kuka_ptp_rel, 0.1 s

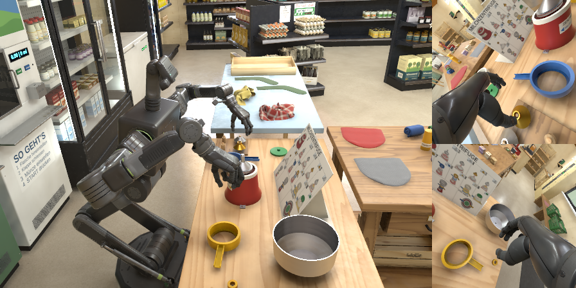R joints 146 77 -105 110 -85 81 -156, 459 -360 303, 0 0 -100, 99 17 0, 26, tips 15 26 124, 24 67 126, 6 67 125, -10 40 66, -21 39 60. L joints 129 106 -108 135 88 -63 6, 361 351 138, 3 -2 -100, -91 42 -4, 79, tips 15 0 124, 24 -93 125, 7 -94 125, -10 -41 66, -22 -39 60. Torso joints 174. Base. Camera 678 -1235 922, -24 85 -47, 97 25 -4

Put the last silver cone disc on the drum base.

R: GRIP(26.0)
L: PTP_REL {A1 -1.10, A2 2.26, A3 0.56, A4 -2.27, A5 0.77, A6 -0.33, A7 -4.09}
L: GRIP(78.5)
